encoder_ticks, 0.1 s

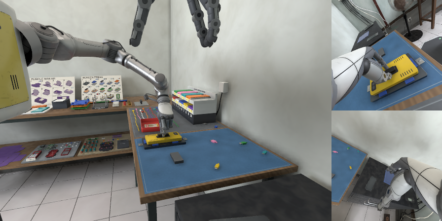R joints 94 53 -54 116 -105 101 -100, 514 -68 408, 0 0 -100, 100 0 0, 104, tips 9 -10 133, 25 112 135, 7 113 135, -11 113 131. L joints 53 84 -78 104 130 -43 -71, 503 395 47, -6 -6 -100, -23 97 -4, 2, tips 17 -42 134, 17 -72 136, 7 -48 68, -11 -46 60. Torso joints 746. Base. Camera 491 -381 364, 4 97 -25, 100 -4 -2
3119,2646,1435,3371,856,3199,909,104,9,-10,133,25,112,135,7,113,135,-11,113,131,2647,3005,1166,3227,3532,1555,1235,2,17,-42,134,17,-72,136,7,-48,68,-11,-46,60,746,0,0,2048

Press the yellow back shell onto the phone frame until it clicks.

3119,2645,1435,3371,855,3199,909,104,9,-10,133,25,112,135,7,113,135,-11,113,131,2646,3005,1165,3227,3531,1556,1235,7,17,-35,134,17,-76,135,7,-48,70,-11,-46,62,746,0,0,2048
